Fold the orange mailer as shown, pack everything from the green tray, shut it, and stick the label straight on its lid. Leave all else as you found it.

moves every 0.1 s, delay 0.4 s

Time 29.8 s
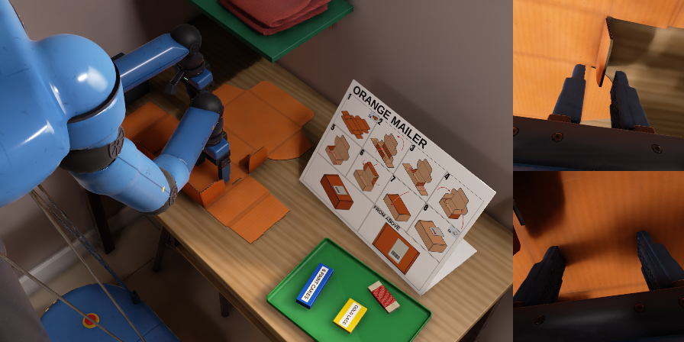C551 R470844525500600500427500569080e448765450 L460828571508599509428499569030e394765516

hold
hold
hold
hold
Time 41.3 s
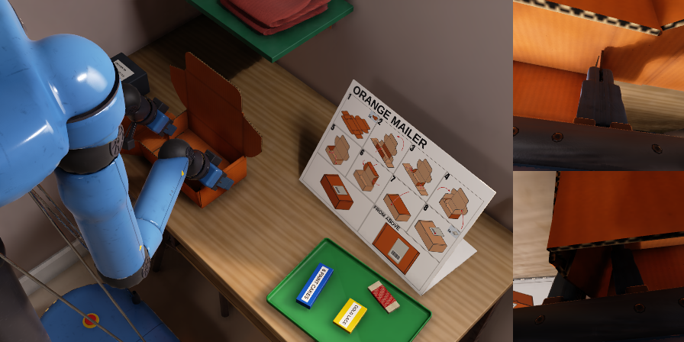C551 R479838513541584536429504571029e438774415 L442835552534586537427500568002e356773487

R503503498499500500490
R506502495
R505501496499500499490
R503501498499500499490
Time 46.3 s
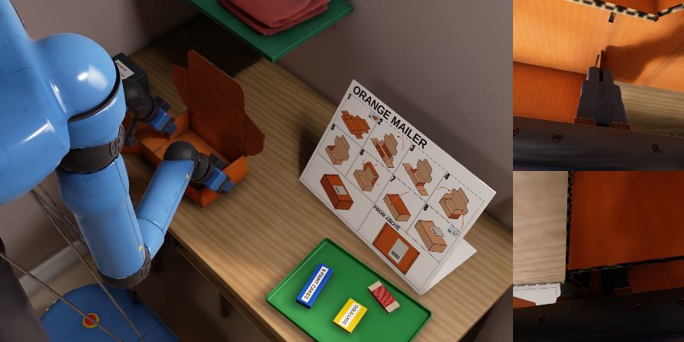C551 R480840511538586534429503571013e438774415 L443834552533588535427500568002e357774488

R501514500499501498508
R501514500
hold
hold
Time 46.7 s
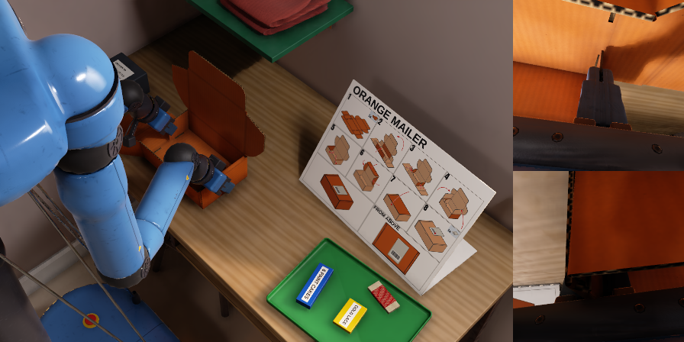C551 R480841511539585535429504570015e438774415 L442834552532588535427500568002e358773488

hold
R501515501 L501501499498501501500
R501517501 L501500499498501502500
R502518500 L501500499498502502500
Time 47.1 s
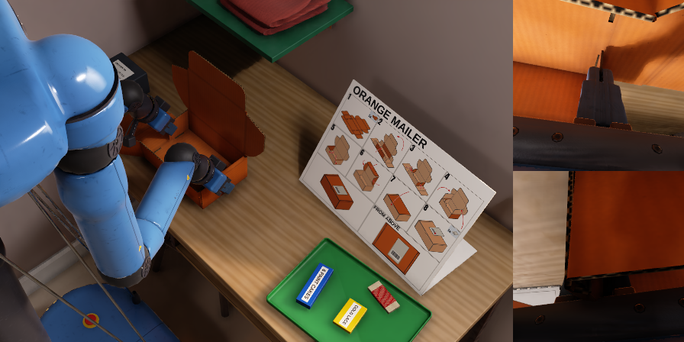C551 R480841511538586534429503570015e438774416 L442834552532588535427500568002e358774488

R502517500
hold
hold
hold
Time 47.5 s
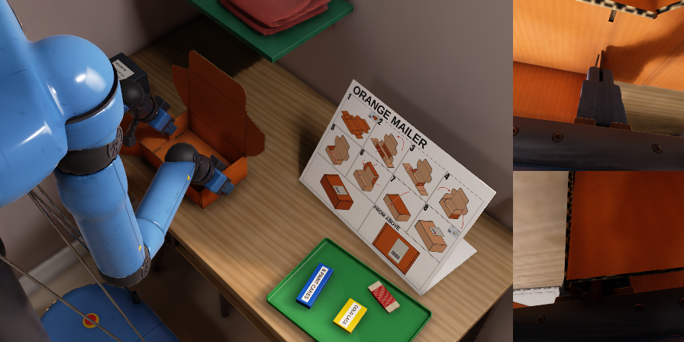C551 R480841511537586534429503570015e438774416 L442834552531588535427499568002e358774488

R501508501503501497504 L502500499498501501522
R501501502505501499500
R501499502
L500500499500502500500
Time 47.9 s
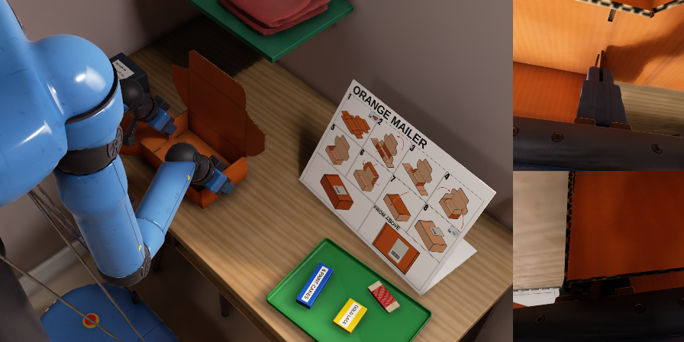C551 R480842511537586534429503570015e438774416 L442834552532588534427500568002e358774488

R500501501 L496494497505502495500
R500501501501500499504 L493488495508502492500
L492485494502501497500
L494483495496500504500
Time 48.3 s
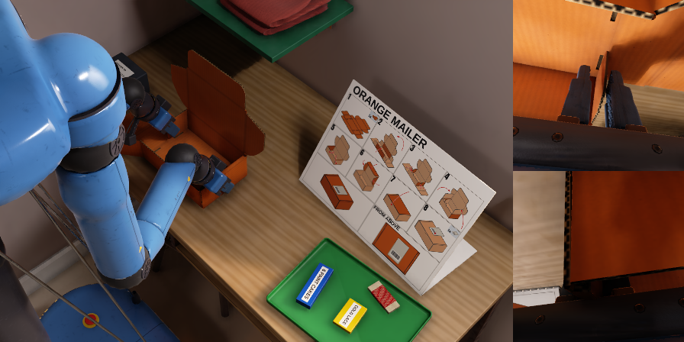C551 R480841512537586536429501571014e438774415 L443834552531589533428500569024e358774488

L496483496493500508500
L496485496492501508500
L497491497495500505500
L499497499498500502500
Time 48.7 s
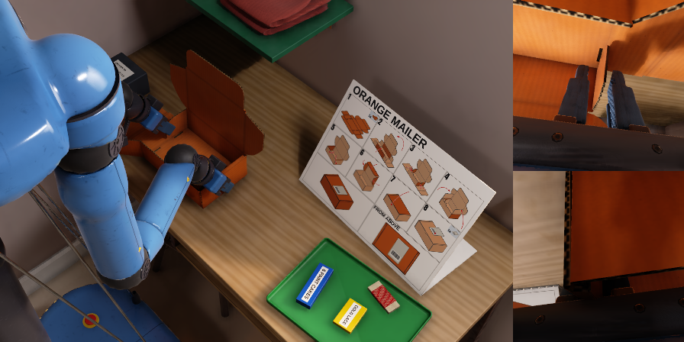C551 R480841512537585537429501571013e438774415 L440828550537586537429500570024e352773484

hold
hold
R503502497 L500500489495500505494
R505502494 L498498477491501510500
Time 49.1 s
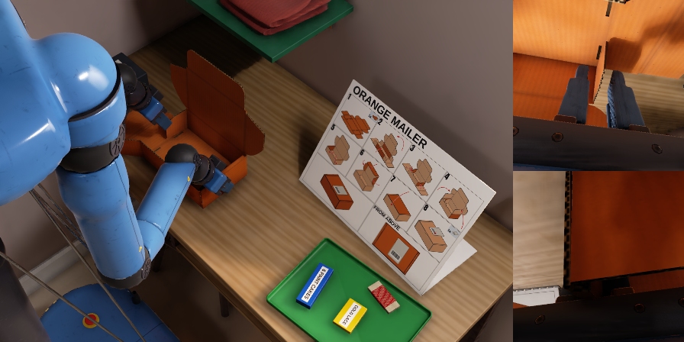C551 R480841512537585536429500571013e438774415 L438823548529591529429500571024e355773486

R508502489 L498496472489501512500
R511502484501501499500 L498496471489501512500
R514502480 L498495471489501512494
R516502478 L496496471489501511500
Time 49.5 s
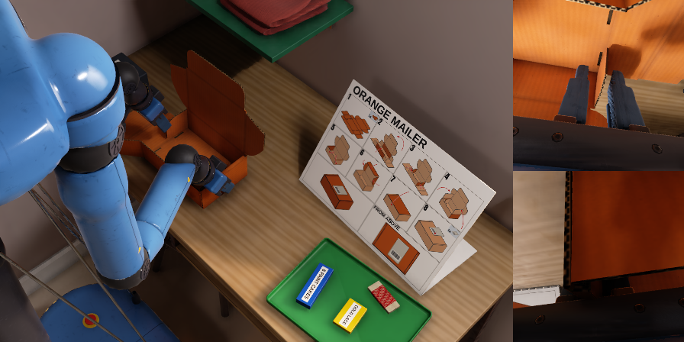C551 R480841511537585537429500571013e438774414 L438823545524594524429500571024e356773487

R515502478501501499500 L489498471491501509496
R513502482 L482501470493500506500
R510502487 L474504469496500503497
R506501491 L471506471
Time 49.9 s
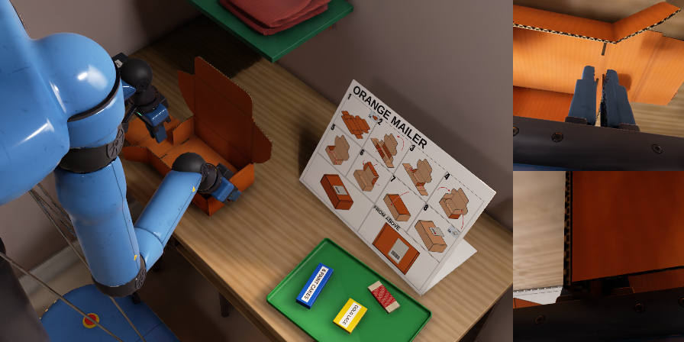C551 R485841504537585536430500572013e436774410 L437821533508599508431500572012e362774491

R503502495 L481504482
hold
R501502499500500499500
hold
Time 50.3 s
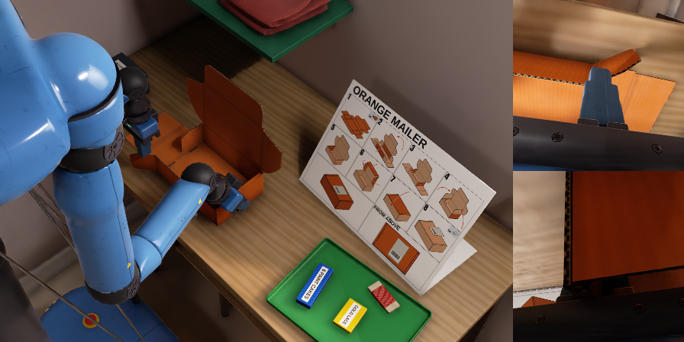C551 R490841498537585536431500572013e434774406 L428822519500600500431500572000e357774489

hold
hold
hold
L499500499
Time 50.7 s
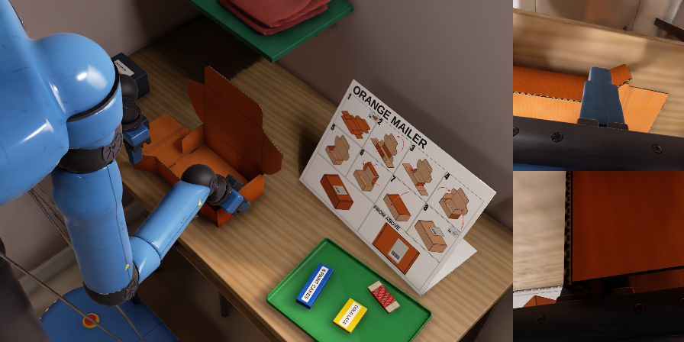C551 R490841497538585536431500572013e434773406 L425822516501600500431501572000e351773487

L499499498
L500499499
hold
hold
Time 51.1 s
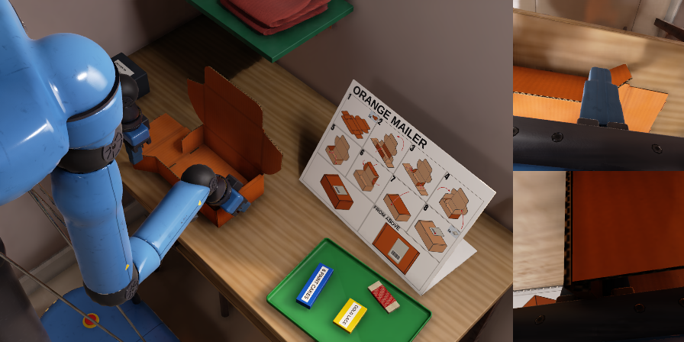C551 R490841497538585536431500572013e434773406 L425822516501600500431501572000e351773487

L499521500
L498542501500499500500
L497545504
L497536508
L497521520
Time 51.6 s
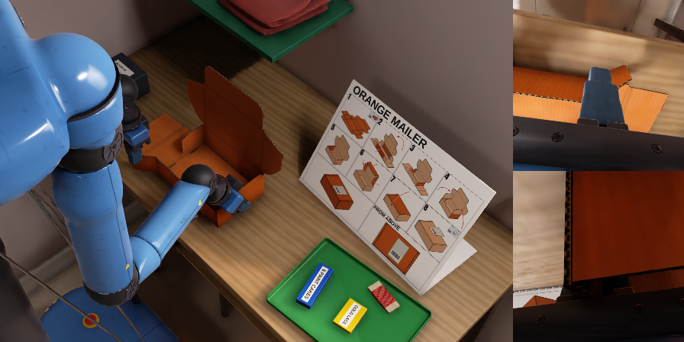C551 R490841497538585536431500572013e434773406 L425822516501600500431501572000e351773487

L498509531
L506502534
L516500532
L526499525
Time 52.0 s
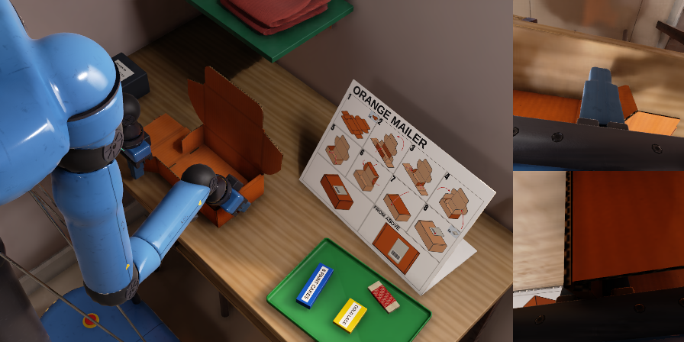C551 R490841497538585536431500572013e434773406 L424840518500600499430501572000e351773486

L533499517
L538499504
L539500492
L532499485
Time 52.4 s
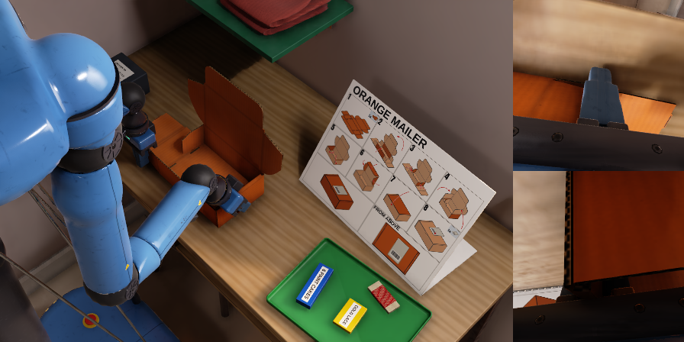C551 R490841497538585536431500573013e434773406 L426842532501600499430501572000e359774489

L523499482500500500500
L515500478
L509500475
L504500477
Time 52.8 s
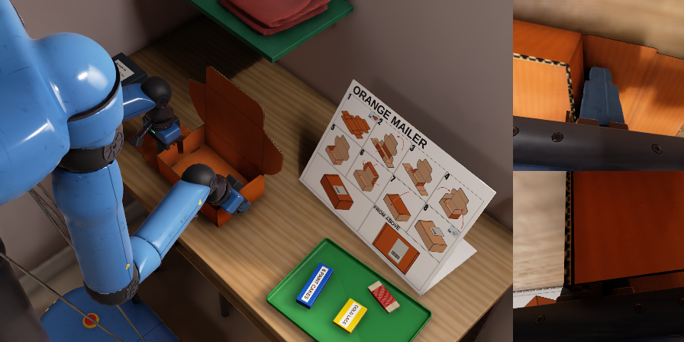C551 R490841497538585536431500573013e434773406 L442842534500600500430500572000e372773497

L500500480
L497500484
L497500489
L498500495
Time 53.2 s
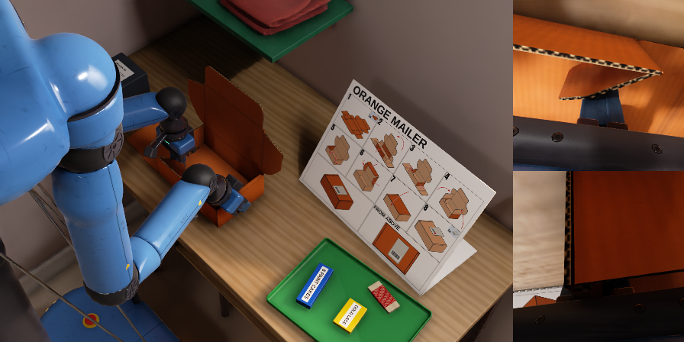C551 R490841497538585536431500572013e434773406 L449842525500600500430500572000e375773497

L499500498
hold
L500500502
L502500515
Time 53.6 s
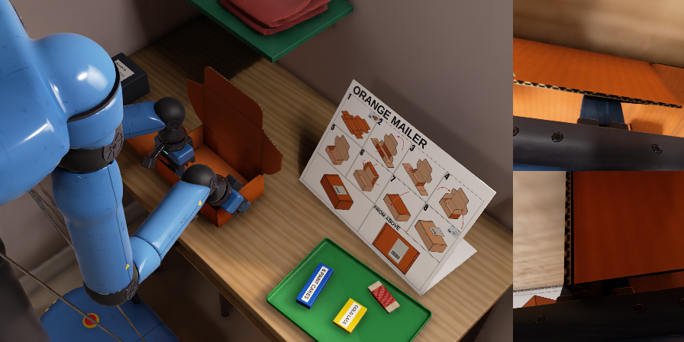C551 R490841497538585536430500572013e434773406 L449842518500600500430500572000e373773495

L502500529
L497500533
L489500529
L482500522
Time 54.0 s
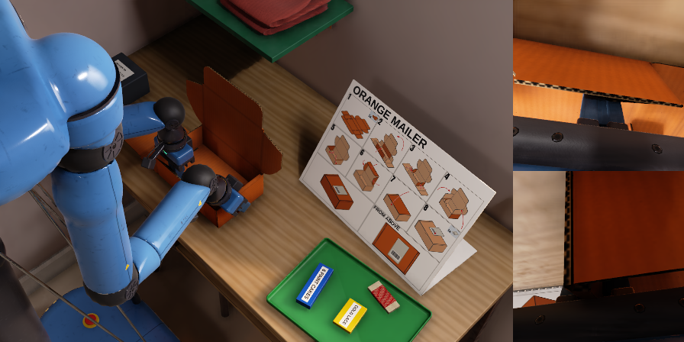C551 R490841497537585536430500572013e434773406 L449842519500600500430500572000e373773495

L480500516
L487500509
hold
L500500500
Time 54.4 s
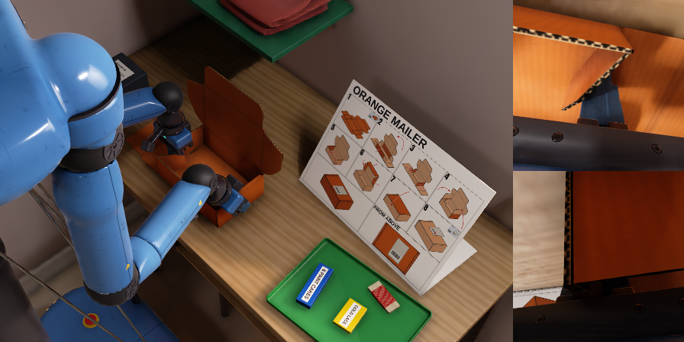C551 R490841497537586536431500572013e434773406 L446842532500600499430501572000e375773497

hold
hold
L494493516
L486487533
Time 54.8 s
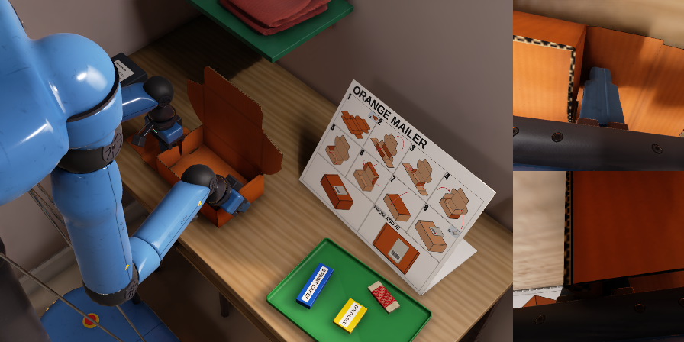C551 R490841497538585536431500572013e434773406 L441842535500600500430501572000e372773497

L482488539
L479493538501500501500
L477497537
L476499537501500501500
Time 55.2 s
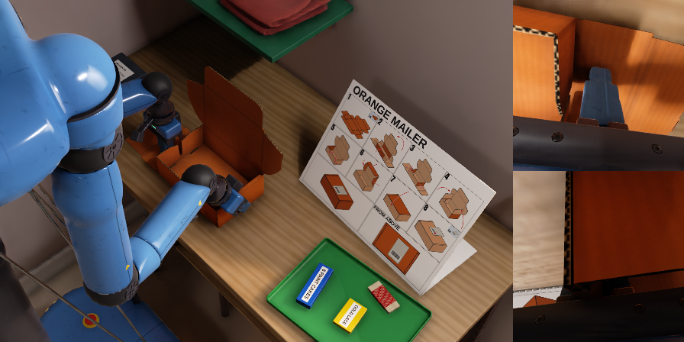C551 R490841497538585536431500572013e434773406 L439840540500600500430500572000e372773497

L476499537501500501500
L478499535502500502500
L486504522
L495508507
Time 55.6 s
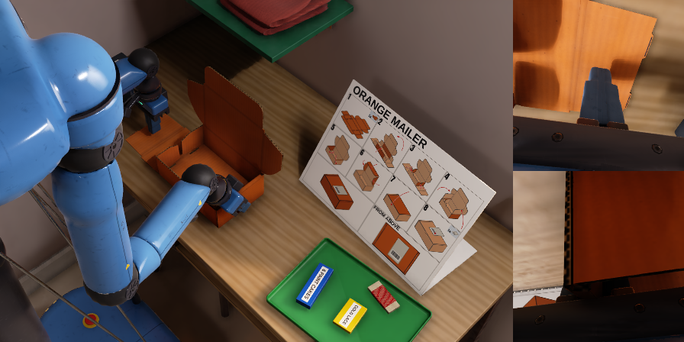C551 R490841497538585536431500572013e434773406 L431837555500600500430500572000e372773500

L500506500
hold
hold
hold
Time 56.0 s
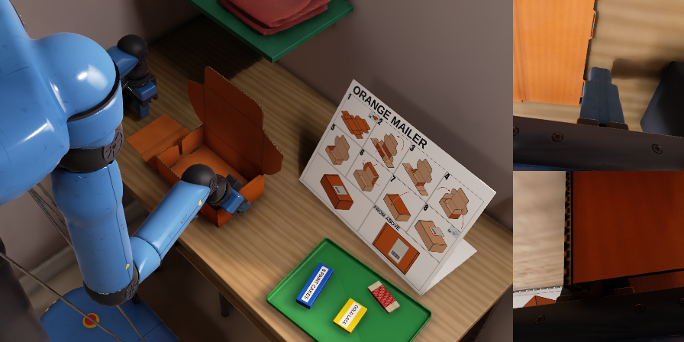C551 R490841497538585536431500572013e434773406 L421838568498600501430498572000e373772504

hold
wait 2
L501500501
hold
hold
